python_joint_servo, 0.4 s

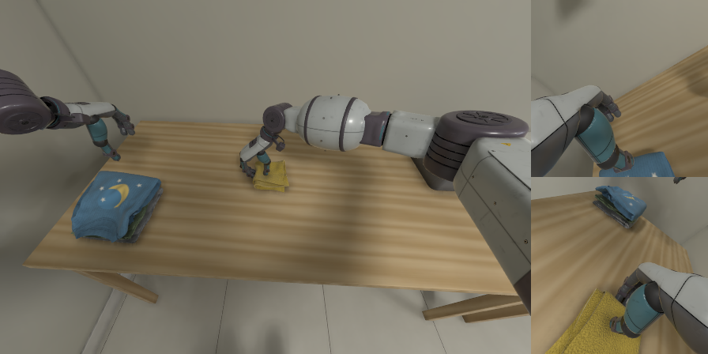R joints 105 26 -96 81 96 -55 -36, 754 28 806, 0 -19 -98, 5 98 -19, 32, tips 22 31 154, 30 83 155, 6 82 155. L joints 138 82 -117 120 56 -51 51, 684 430 1015, 14 0 -99, -99 -2 -14, 80, tips 21 -8 153, 30 -108 154, 6 -108 154. Torso joints 443. Base. Head 0 49. Camera 212 0 1395, 66 0 -75, 0 -100 0
right.servo_j([1.828, 0.448, -1.675, 1.417, 1.674, -0.960, -0.631])
right.gripper.move(0.032)
right.move_thumb(0.022, 0.031, 0.154)
right.move_index(0.030, 0.083, 0.155)
right.move_middle(0.006, 0.082, 0.155)
left.servo_j([2.414, 1.440, -2.033, 2.088, 0.984, -0.888, 0.896])
left.gripper.move(0.080)
left.move_thumb(0.021, -0.008, 0.153)
left.move_index(0.030, -0.108, 0.154)
left.move_middle(0.006, -0.108, 0.154)
torso.move(0.443)
base.move(0.000, 0.000, 0.000)
head.move(-0.001, 0.851)

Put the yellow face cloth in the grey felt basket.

right.servo_j([1.835, 0.445, -1.686, 1.416, 1.661, -0.972, -0.619])
right.gripper.move(0.015)
right.move_thumb(0.022, 0.039, 0.153)
right.move_index(0.030, 0.073, 0.154)
right.move_middle(0.006, 0.073, 0.154)
left.servo_j([2.414, 1.439, -2.033, 2.087, 0.984, -0.888, 0.896])
left.move_thumb(0.021, -0.009, 0.153)
